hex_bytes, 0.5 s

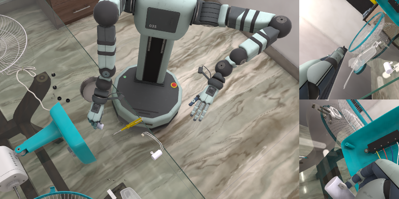R -119 1101 504, -4 99 -15, -32 -15 -94, 11, tips 13 23 104, 12 55 105, 6 38 53, -8 36 47. L 306 962 529, -19 92 -34, 45 39 80, 24, tips 47 -87 62, 23 -122 80, 4 -126 89, -15 -121 82. Camera 1133, 9 86 51, 99 -11 0

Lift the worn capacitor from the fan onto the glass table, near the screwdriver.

80B7E5897800800800FFF800800800800800800800800800800800800800800800800800800B3B8008008008008008008007F77FA800800800
